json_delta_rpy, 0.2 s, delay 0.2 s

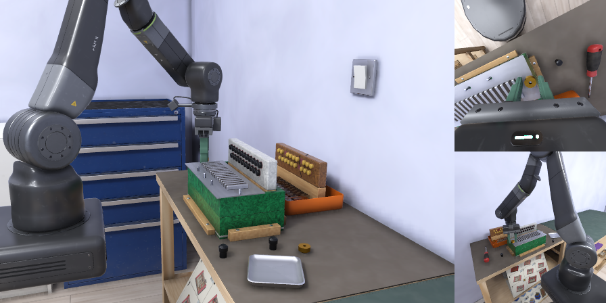R 453 155 113, -1 0 -100, 32 95 0, 32. Base. Camera 161 -893 387, 32 92 -23, 95 -32 1

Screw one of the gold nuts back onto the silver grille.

{"arm": {"position": {"x": 0.1, "y": 0.1, "z": 0.7}, "rotation": {"roll": 0.0, "pitch": 0.1, "yaw": 2.7}, "grip": 0.00}}
